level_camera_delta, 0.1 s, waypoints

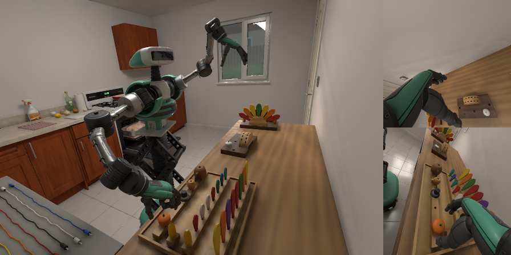R -129 436 462, 1 100 2, 85 -2 53, 67, tips 15 6 125, 23 88 126, 6 88 125, -10 40 66, -22 39 60. L 222 9 1006, 0 100 0, -97 0 24, 96, tips 15 12 123, 21 -106 124, 4 -106 125, -13 -107 122, -28 -104 102. Base. Camera 1402, -3 33 94, 100 8 0

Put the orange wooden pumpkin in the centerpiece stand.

R500501500499500500501t500500500i500500500m500500500r500500500l500500500 L500500501500500500500 B501500500
